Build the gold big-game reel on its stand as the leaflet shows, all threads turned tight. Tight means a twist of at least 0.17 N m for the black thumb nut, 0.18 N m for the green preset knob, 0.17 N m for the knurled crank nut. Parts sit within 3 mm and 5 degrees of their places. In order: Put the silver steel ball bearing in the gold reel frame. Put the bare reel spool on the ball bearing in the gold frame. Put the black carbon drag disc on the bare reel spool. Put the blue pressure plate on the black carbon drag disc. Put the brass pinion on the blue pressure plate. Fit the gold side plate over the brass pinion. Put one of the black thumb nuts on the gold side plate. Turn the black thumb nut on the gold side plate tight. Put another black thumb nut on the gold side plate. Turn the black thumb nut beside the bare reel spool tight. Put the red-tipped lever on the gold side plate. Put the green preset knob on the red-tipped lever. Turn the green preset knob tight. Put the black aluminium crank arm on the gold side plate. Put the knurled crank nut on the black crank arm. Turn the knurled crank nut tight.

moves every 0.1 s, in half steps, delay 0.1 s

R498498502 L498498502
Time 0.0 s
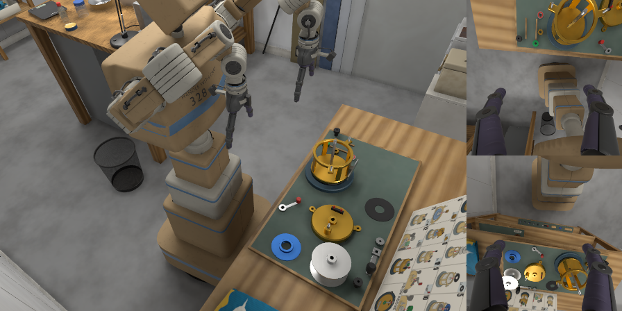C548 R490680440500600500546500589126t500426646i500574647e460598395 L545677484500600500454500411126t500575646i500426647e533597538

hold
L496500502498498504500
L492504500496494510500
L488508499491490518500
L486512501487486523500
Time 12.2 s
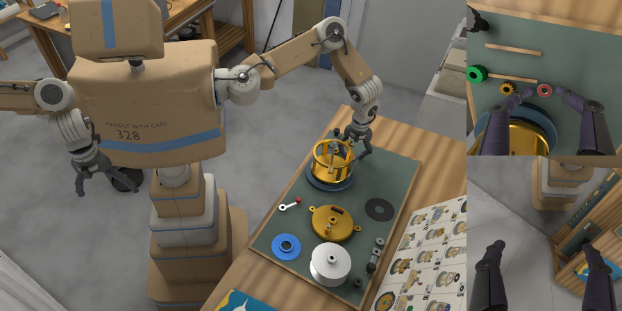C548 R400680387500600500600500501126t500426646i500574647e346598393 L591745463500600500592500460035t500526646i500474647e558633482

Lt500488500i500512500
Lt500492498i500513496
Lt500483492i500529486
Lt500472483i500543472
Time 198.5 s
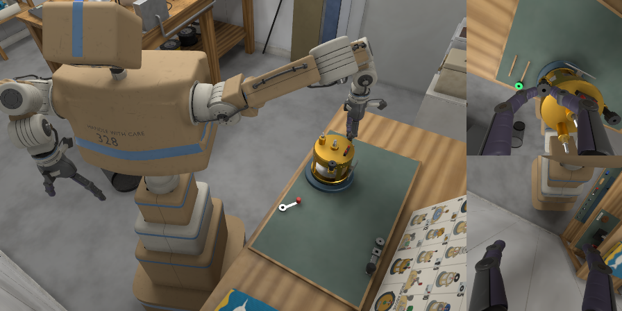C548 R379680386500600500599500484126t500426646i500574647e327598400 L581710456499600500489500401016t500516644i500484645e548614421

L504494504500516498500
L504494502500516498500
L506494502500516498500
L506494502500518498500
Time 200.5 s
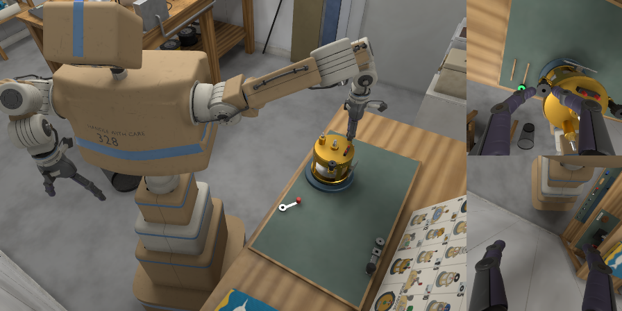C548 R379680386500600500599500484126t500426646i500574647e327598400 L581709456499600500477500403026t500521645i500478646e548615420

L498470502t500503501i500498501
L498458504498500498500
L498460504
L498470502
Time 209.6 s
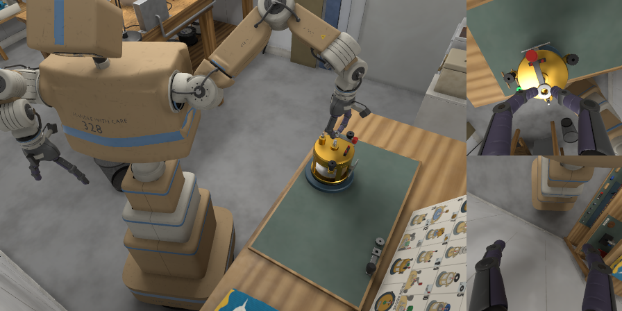C548 R363680400500600500599500483126t500426646i500574647e311598416 L566696444499600500425499434019t500518645i500483645e520604470

L500510502
L498504502
L498502502
hold
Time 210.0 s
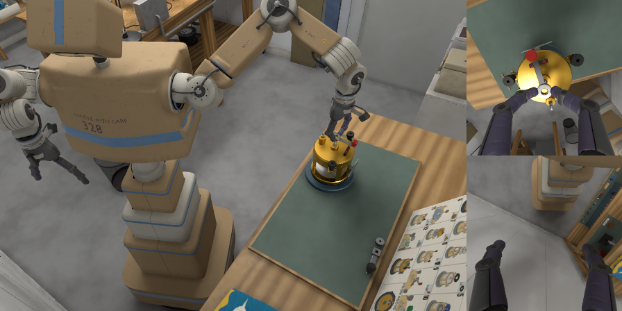C548 R363680400500600500599500483126t500426646i500574647e311598416 L566699444500600500424500435019t500518645i500483645e521606470

hold
L498498502
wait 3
L498498502498498500500
L498500502498496500500
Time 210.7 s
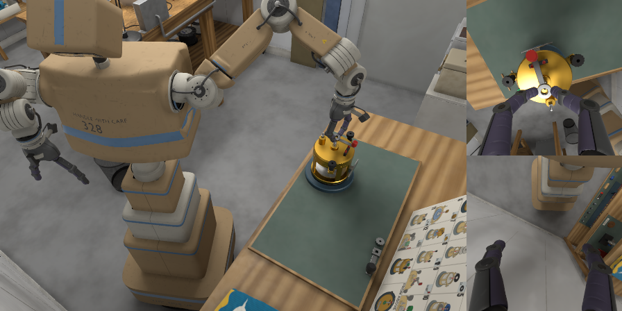C548 R363680400500600500599500483126t500426646i500574647e311598416 L566699444500600500424500435019t500518645i500483645e522606470

L498502502
L498504502
L498506502
L498508502
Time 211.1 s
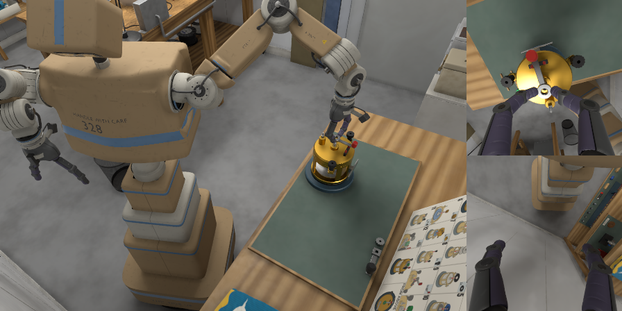C548 R363680401500600500599500483126t500426646i500574647e311598416 L566700444500600500425500433019t500518645i500483645e522607471

L498508502
L498508502
L498506502
L498506502
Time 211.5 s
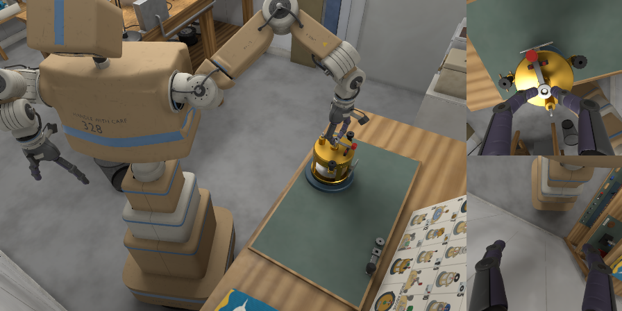C548 R363680400500600500599500483126t500426646i500574647e311598416 L566702444500600500425500433019t500518645i500483645e523608471

L498506502
L498508502
L498508502
L498508502
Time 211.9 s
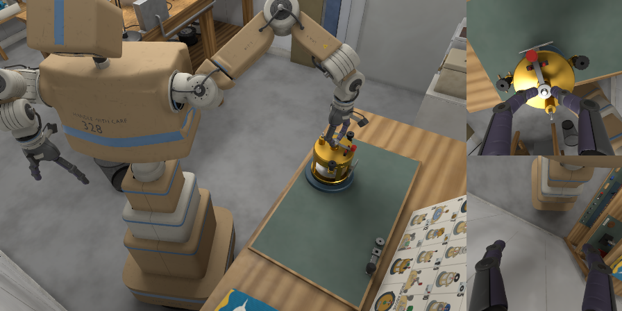C548 R363680401500600500599500483126t500426646i500574647e311598416 L566704444500600500425499433019t500518645i500483645e523609471

L498506502
L498506502
L498506502
hold
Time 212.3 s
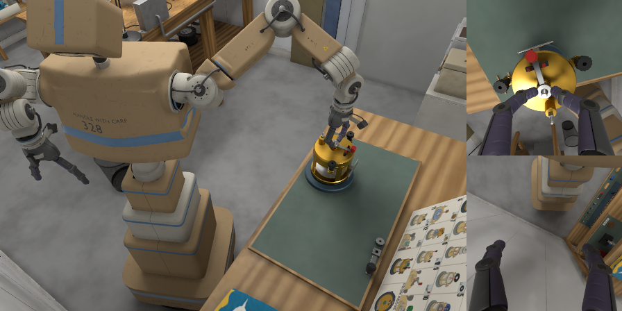C548 R363680401500600500599500483126t500426646i500574647e311598416 L566706444500600500425500433019t500518645i500483645e524610471

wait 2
Lt500483493i500523490
Lt500493498i500509497
L500498502t500501500i500499500
Lt500503500i500498500
hold
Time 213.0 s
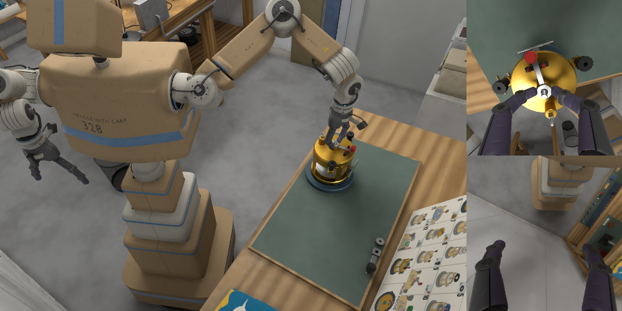C548 R363680400500600500599500483126t500426646i500574647e311598416 L566707444500600500425500433022t500520645i500481645e524610471

hold
hold
hold
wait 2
L498472502
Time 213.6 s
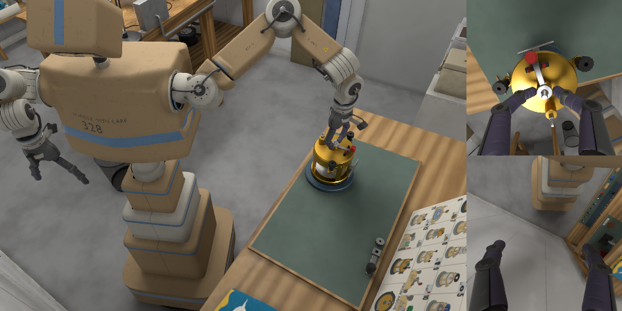C548 R363680401500600500599500483126t500426646i500574647e311598416 L566707444500600500425500433025t500521645i500480645e524610471

L498448504500496500500
L498434510500482500500i500499500
L499436518500466500500t500506501i500493501
L501456528500442500500
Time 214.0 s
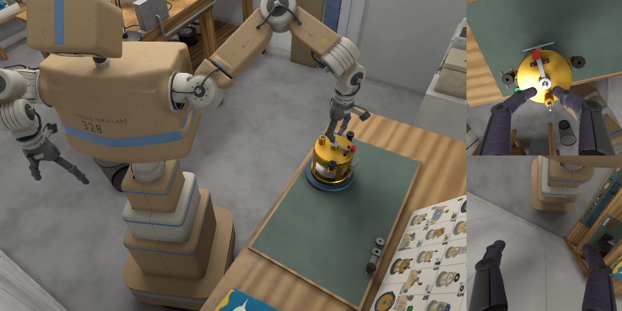C548 R363680400500600500599500483126t500426646i500574647e311598416 L566697445500600500431500427025t500522645i500480645e521606471

L502482536500422500500t500506501i500493501e497512522
L504496544500404500500e503522530
L504500546500398500500e503524528
L502502548500392500500e501524528
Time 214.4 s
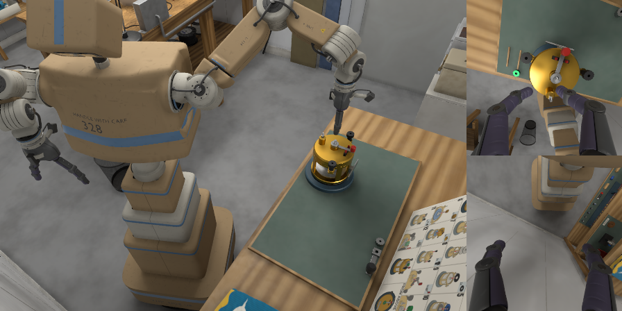C548 R363680401500600500599500483126t500426646i500574647e311598416 L567694452500600499481500402038t500528646i500473646e519606475

L502508548500392500500e505534528
L502518546500392500500e507542530
L504528548500392500500e508552532
L504534548500390500500e508558532
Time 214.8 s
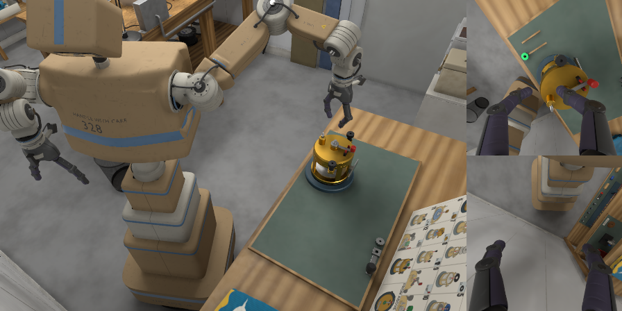C548 R363680400500600500599500483126t500426646i500574647e311598416 L568697461500600499555499416039t500528646i500472646e519613482

L504536546500394500500e509560528
L502542548502392502500e509558522
L502546548502392502500e507554518
L504558548502390502500e505556516
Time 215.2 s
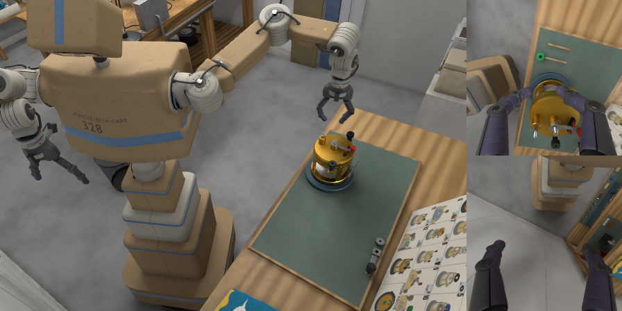C548 R363680401500600500599500483126t500426646i500574647e311598416 L569706471499600499597500477039t500528646i500472646e521625488

L502572548502396500500e505566516
L502580534502420498500e504542508
L501582522500442498500e504512498
L499580518500456498500e506508494
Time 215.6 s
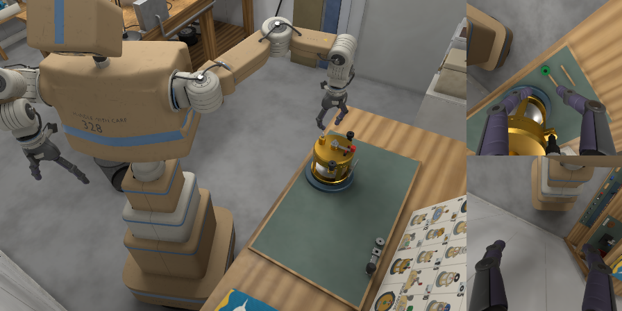C548 R363680401500600500599500483126t500426646i500574647e311598416 L570721479499600500591501541039t500528646i500472646e521636491

L497568512500472498500e508520494
L498560506500486498500e510526492
R498498502 L498538504e506524496
L498518502e502514500
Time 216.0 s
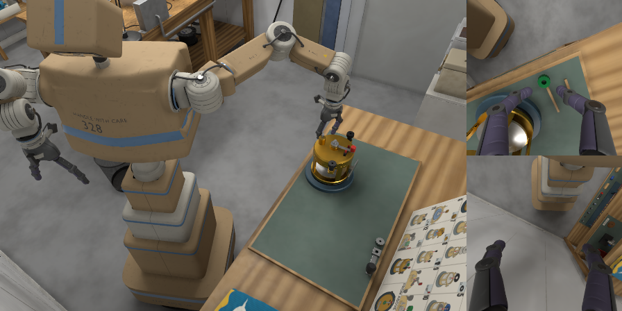C548 R363680401500600500599500483126t500426646i500574647e311598416 L570735481500600500583500556039t500528646i500472646e523639490

L498506502500500500500
hold
hold
L498498500
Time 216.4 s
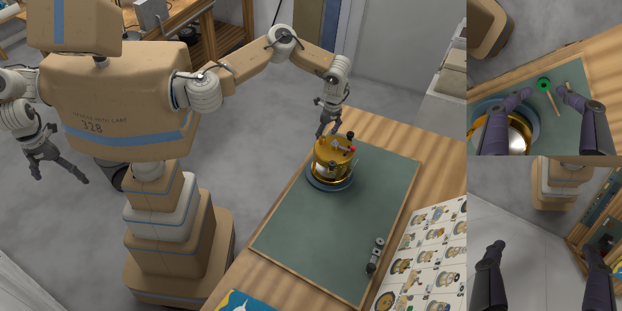C548 R363680401500600500599500483126t500426646i500574647e311598415 L570737481500600500582500557039t500528646i500472646e523641490

hold
hold
L498510500
L498524500
L498532500
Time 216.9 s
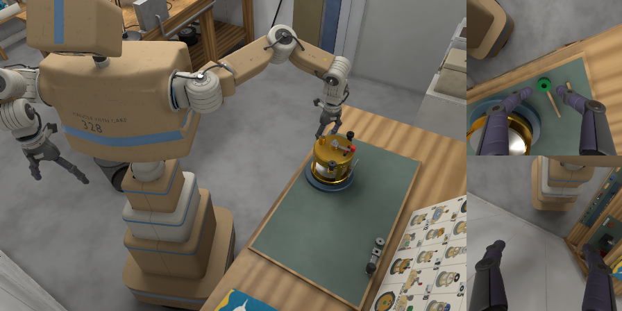C548 R363680401500600500599500483126t500426646i500574647e311598416 L570739481500600500583500556039t500528646i500472646e524642490

L498528502
L498514502
hold
hold
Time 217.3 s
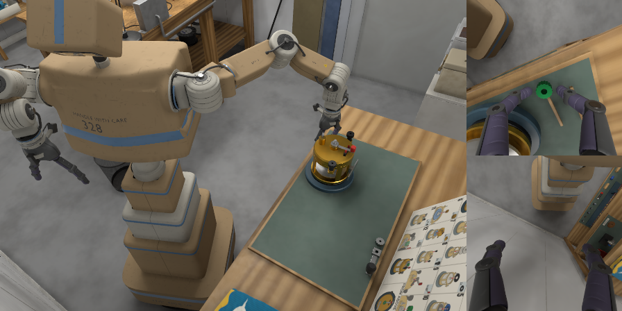C548 R363680401500600500599500483126t500426646i500574647e311598416 L570744481500600500583500556039t500528646i500472646e524646489

L498498502t500489500i500511500
L498498502t500496499i500505499
Lt500497500i500503500
Lt500496500i500504500
Lt500497501i500503501
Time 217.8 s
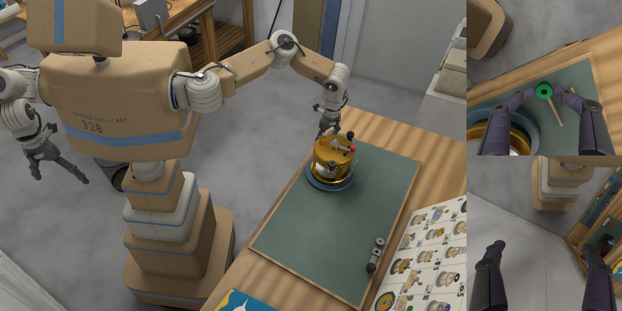C548 R363680401500600500599500483126t500426646i500574647e311598416 L570744481500600500583500556029t500523646i500478646e524646489

Lt500496500i500504500
Lt500497499i500505499
Lt500491496i500514495
Lt500485494i500522491
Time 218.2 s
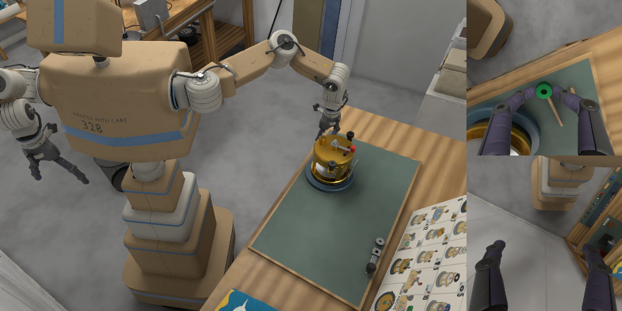C548 R363680401500600500599500483126t500426646i500574647e311598415 L570744481500600500583500556024t500520646i500479647e524646489

Lt500485494i500523490
Lt500484494i500524490
hold
hold
L498476502
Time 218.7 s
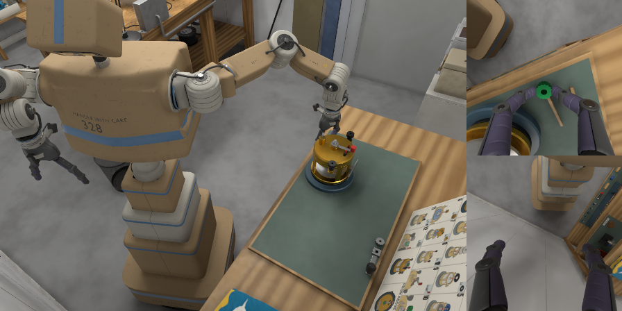C548 R363680401500600500599500483126t500426646i500574647e311598416 L570744481500600500583500556021t500519645i500481646e524646489

L498452502
L498420500500496498500
L496398496500490500500
L497384486500474500500e486422495
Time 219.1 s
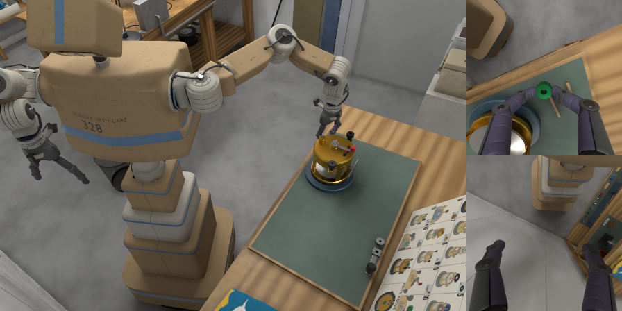C548 R363680401500600500599500483126t500426646i500574647e311598416 L570736481500600500582500557021t500519645i500481646e523640490

L497384476498454500500e489390469
L496390462498430500500e489362437
L492400452498412502500e488356407
L491420445498402502500e489384401
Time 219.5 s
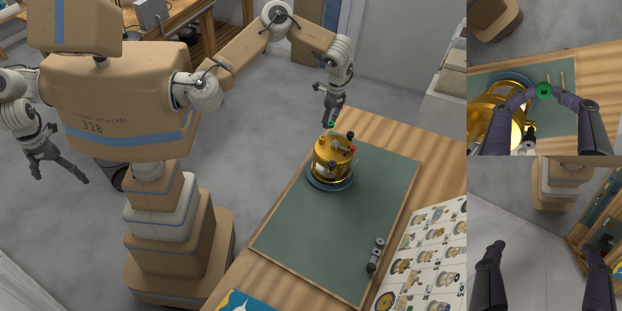C548 R363680401500600500599500483126t500426646i500574647e311598416 L570713476501600500561499579021t500519645i500481646e520618485

L490438447498400502500e488416409
L490452447496400500500e488440415
L492456448496400500500e488450415
L492462448496400500500e490464423
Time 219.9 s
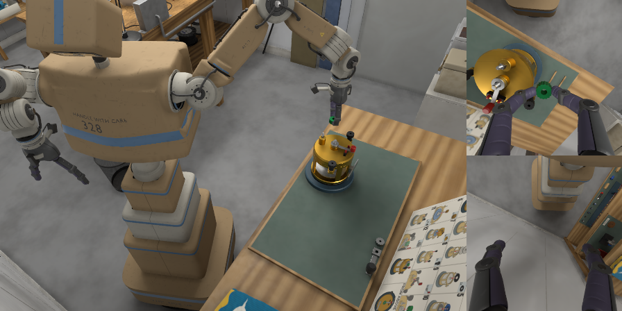C548 R363680400500600500599500483126t500426646i500574647e311598416 L569700465500600501497499600021t500519645i500481646e517598466

L492470448498398500500e493476438
L492482448498398500500e494486454
L494490450498400500500e497492470
L494494456498408500500e501498482
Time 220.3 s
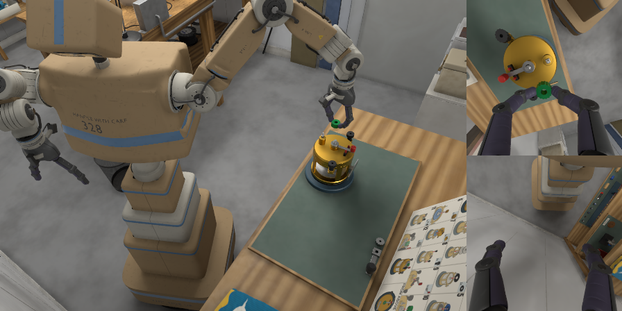C548 R363680400500600500599500483126t500426646i500574647e311598416 L567694454500600501433500575021t500519645i500481646e515592453

L494496462498422500500e500500490
L495506474498444500500e506506502
L497516484498464500500e512512509
L498518494498484500500
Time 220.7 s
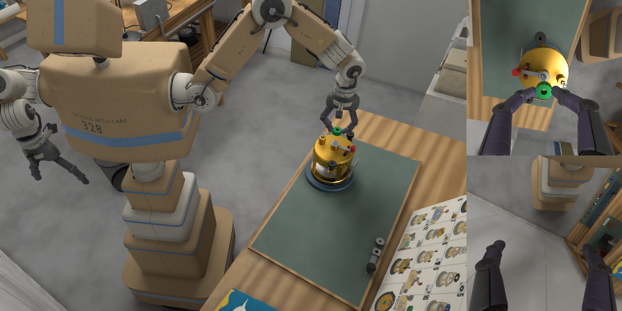C548 R363680400500600500599500483126t500426646i500574647e311598416 L566694445500600500404500529021t500519645i500481646e514592450

L498512498
L498506502
L498502502
L498502502
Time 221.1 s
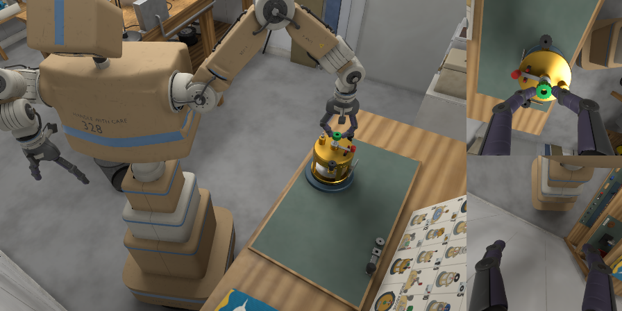C548 R363680401500600500599500483126t500426646i500574647e311598416 L566698444500600500402500522021t500519645i500481646e516593451

hold
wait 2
L498498504
hold
L496502504
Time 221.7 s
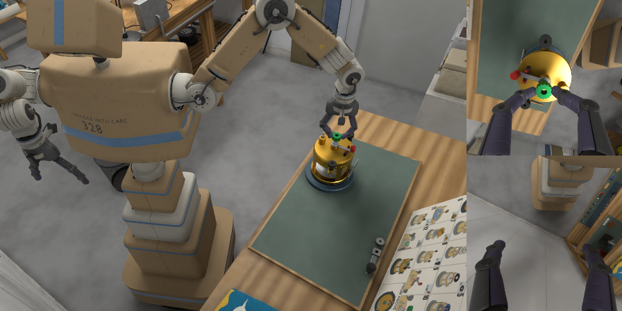C548 R363680401500600500599500483126t500426646i500574647e311598416 L566698444500600500402500522021t500519645i500481646e517594451

L498504502
L498506502
L498506502
L498508502500498500500
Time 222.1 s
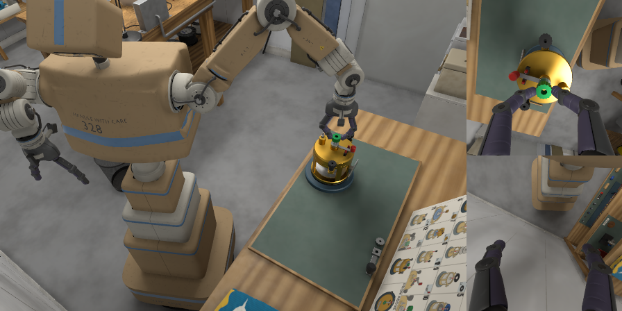C548 R363680401500600500599500483126t500426646i500574647e311598416 L566700444500600500402500522021t500519645i500481646e517594451

L498506502
L498506502
L498506504
L498506504
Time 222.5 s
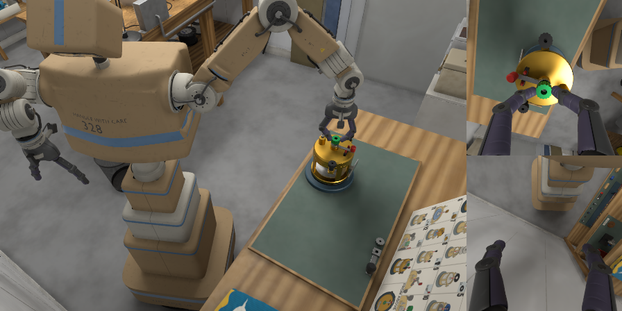C548 R363680401500600500599500483126t500426646i500574647e311598416 L566702444500600500402500521021t500519645i500481646e518595452

hold
hold
L500498502500528500500t500483493i500526489
L500498502500558500500t500481492i500527487
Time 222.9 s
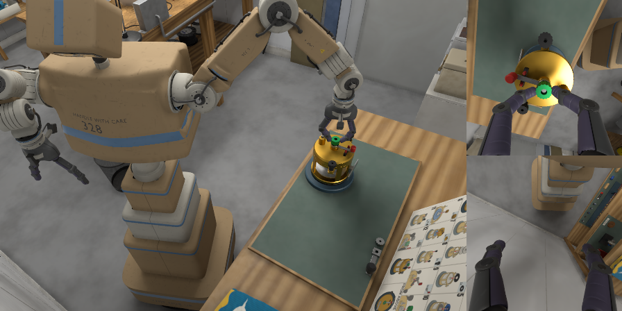C548 R363680400500600500599500483126t500426646i500574647e311598416 L566703444500600500402500522021t500519645i500481646e519596452

L500498504500590500500i500528487
L500498504500610500500
L500498502500620498500e504498462
L502498502500622498500
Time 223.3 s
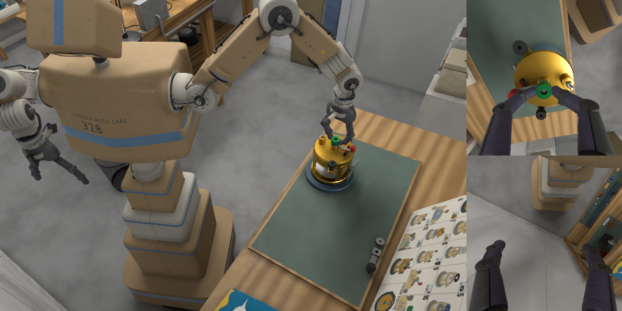C548 R363680400500600500599500483126t500426646i500574647e311598416 L566703444500600500437500577021t500519645i500481646e519595448

L502498502500624500500
L502498502500626500500
L502498502500624500500
L502498502500624498500e504510462
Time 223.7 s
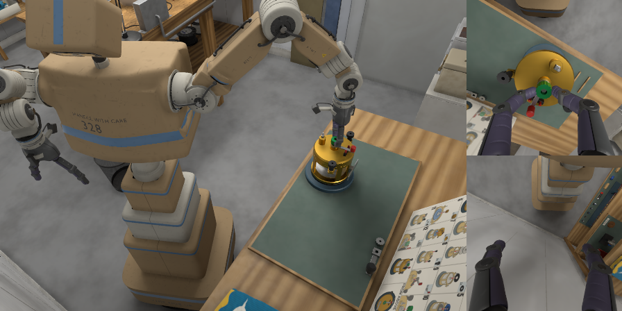C548 R363680401500600500599500483126t500426646i500574647e311598416 L566703444500600500518500598021t500519645i500481646e519595441

L502498502500626498500
L500498500500624498500
L500498500500624500500
L500498500500620500500t500486495i500521492
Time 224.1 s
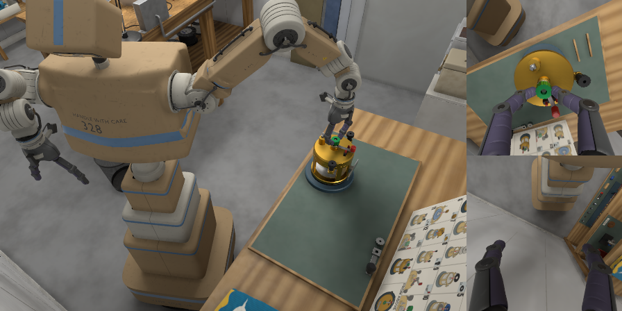C548 R363680401500600500599500483126t500426646i500574647e311598416 L566703444500600500587500549021t500518645i500481646e519597434

L500498500500602500500t500495499i500508498e507514470
L500498500498576500500t500501500i500499500
L500498502498518500500t500503500i500497500
L498496502500462498500t500504500
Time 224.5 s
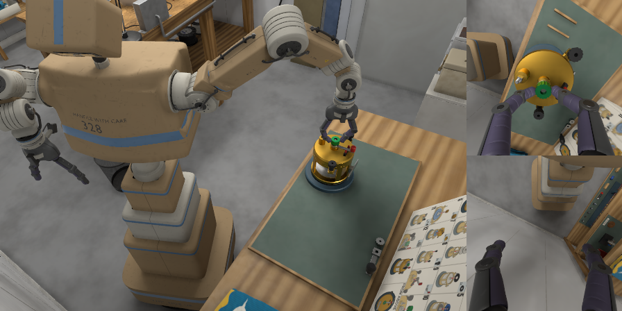C548 R363680400500600500599500483126t500426646i500574647e311598416 L566703444500600500599500488024t500519646i500479646e520599429

L498494502500414498500
L496492502500388500500
L498494504498376500500e497490528
L498496504500374500500t500501500
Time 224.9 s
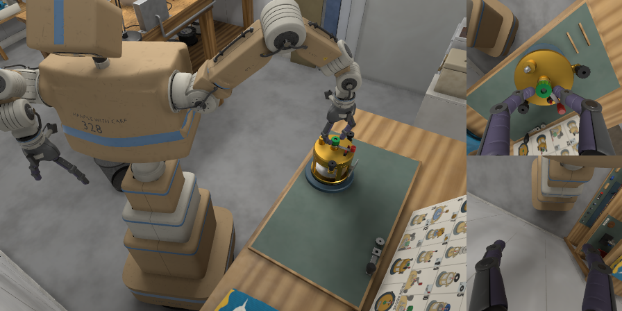C548 R363680401500600500599500483126t500426646i500574647e311598416 L566702444500600500588500548029t500523646i500477646e519597433

L498496502500372500500i500499500
L498496502500374500500t500501500
L498496502500374500500t500501500
L498496502498376500500
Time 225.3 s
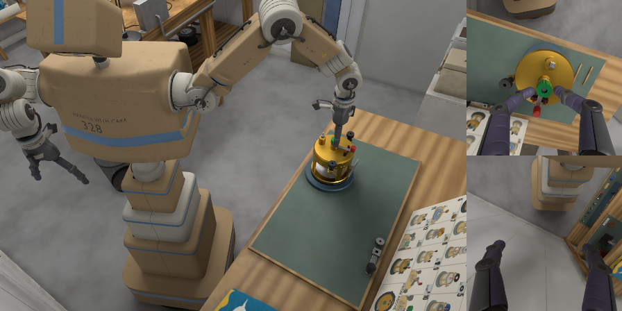C548 R363680400500600500599500483126t500426646i500574647e311598416 L566702444500600500517500599031t500524646i500476646e518595439

L498496502498376500500e501502528
L498496502500372500500
L498498502500372502500
L500500502500376500500t500495500i500504500
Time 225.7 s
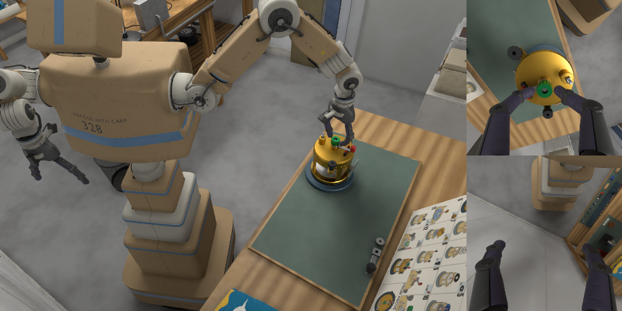C548 R363680401500600500599500483126t500426646i500574647e311598416 L566702444500600500434500576032t500524646i500476646e518595446

L500502504500396500500
L498500502500418500500i500504500
L498498500500454500500t500498499i500503499
Lt500491497i500512496
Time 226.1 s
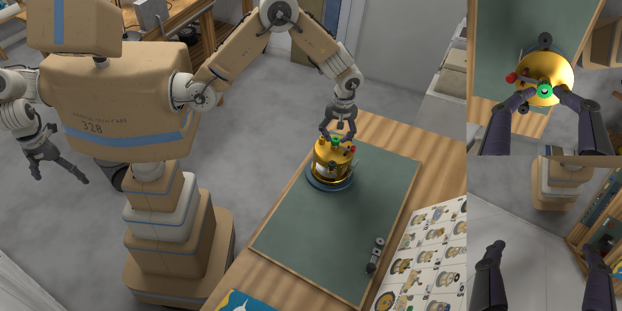C548 R363680401500600500599500483126t500426646i500574647e311598416 L566702444500600500402500518026t500522646i500479646e519596452

Lt500485494i500521491
Lt500491497i500511496
L498496502498506500500t500490497i500512496e500498492
L498496502498528500500
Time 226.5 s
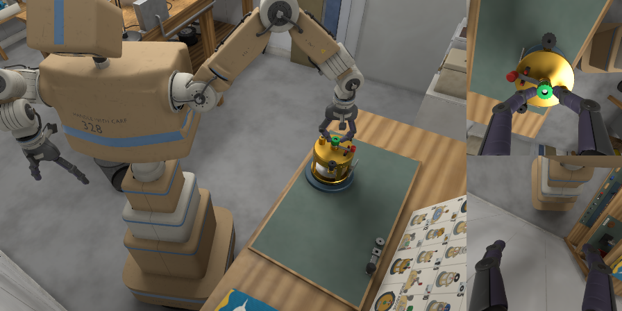C548 R363680401500600500599500483126t500426646i500574647e311598416 L566703444500600500401500515022t500521646i500482645e519596452

L498496502500556498500
L500498502500590498500
L500496502500612500500
L500496502500624500500t500488496i500514495
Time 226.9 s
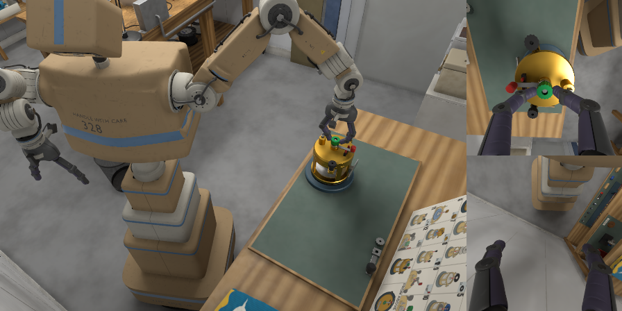C548 R363680400500600500599500483126t500426646i500574647e311598416 L566703444500600500418500557022t500521646i500482646e519595449

L500498502500628500500t500486495i500517494e502500460
L500498502500626498500t500484494i500520492
L500496504500628498500t500482493i500522491
L500496502500628500500t500480492i500525489
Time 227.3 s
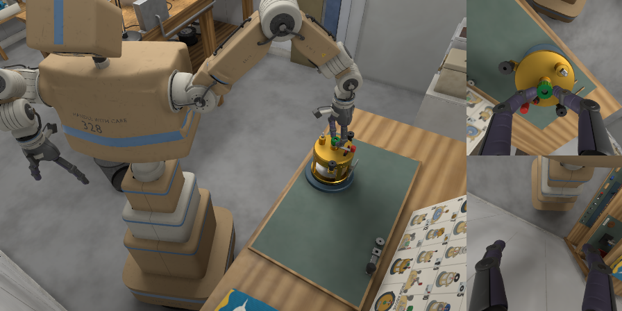C548 R363680400500600500599500483126t500426646i500574647e311598416 L566703444500600500494500600022t500520646i500482646e519595442

L500498502500626500500t500478491i500528487
L500496502500628500500t500479491e504510462
L500496502500628498500t500480491i500528487
L500498502500626498500i500527488
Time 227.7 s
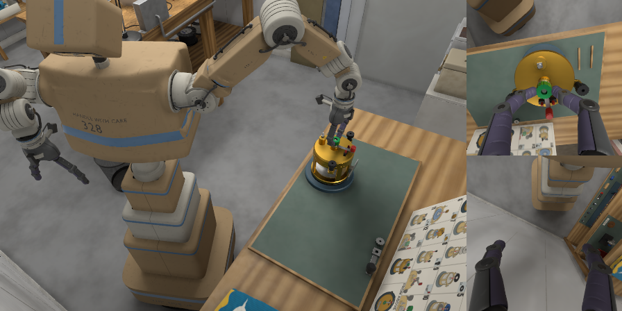C548 R363680401500600500599500483126t500426646i500574647e311598416 L566703444500600500574500567021t500519646i500481646e519596436

L500496502500620500500t500486495i500521492
L500496502500606500500t500495499i500507498
L500496502500576500500t500501500i500499500
L500496502498518500500t500503500i500498500e502504492
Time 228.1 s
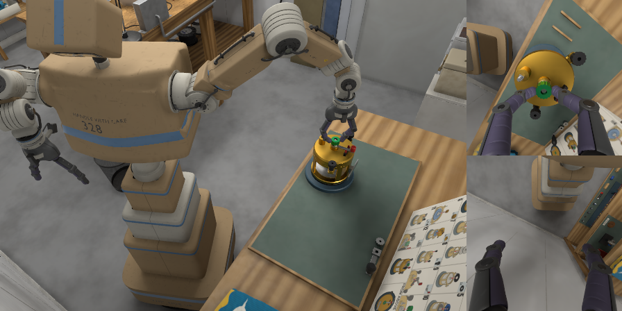C548 R363680401500600500599500483126t500426646i500574647e311598416 L566703444500600500600500496023t500519646i500480646e520598430

L498496502498462500500t500504500i500498500
L498494504500412500500
L498492502500386500500
L498494502500376500500
